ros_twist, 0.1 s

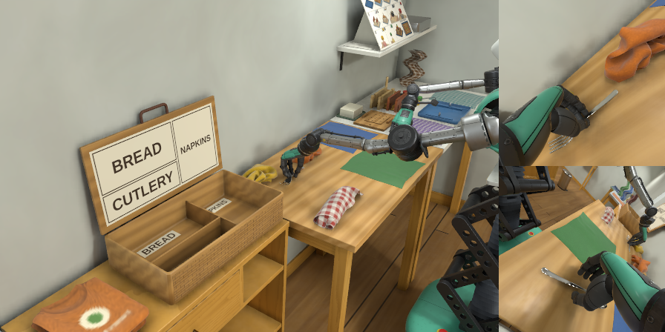R 482 -259 836, 2 2 -100, -11 99 2, 35, tips 15 22 124, 21 72 126, 4 72 125, -13 73 121, -28 75 109. L 728 249 815, 1 0 -100, -100 8 -1, 2, tips 15 -36 125, 21 -55 125, 3 -52 126, -13 -51 121, -27 -50 109. Base. Camera -127 1665 1712, 53 -71 -46, -80 -60 0

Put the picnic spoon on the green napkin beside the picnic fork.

right_twist: {linear: {x: 0.007, y: 0.003, z: -0.036}, angular: {x: -0.01, y: 0.00, z: 0.12}}
right_gripper: {position: 0.035}
right_thumb: {thumb_x: 0.000, thumb_y: 0.000, thumb_z: 0.000}
right_index: {index_x: 0.000, index_y: 0.000, index_z: 0.000}
right_middle: {middle_x: 0.000, middle_y: 0.000, middle_z: 0.000}
right_ring: {ring_x: 0.000, ring_y: 0.000, ring_z: 0.000}
right_little: {little_x: 0.000, little_y: 0.000, little_z: 0.000}
left_twist: {linear: {x: 0.000, y: 0.000, z: 0.000}, angular: {x: 0.00, y: 0.00, z: 0.00}}
left_gripper: {position: 0.000}
left_thumb: {thumb_x: 0.000, thumb_y: 0.000, thumb_z: 0.000}
left_index: {index_x: 0.000, index_y: 0.000, index_z: 0.000}
left_middle: {middle_x: 0.000, middle_y: 0.000, middle_z: 0.000}
left_ring: {ring_x: 0.000, ring_y: 0.000, ring_z: 0.000}
left_little: {little_x: 0.000, little_y: 0.000, little_z: 0.000}
cmd_vel: {linear: {x: 0.000, y: 0.000}, angular: {z: 0.00}}
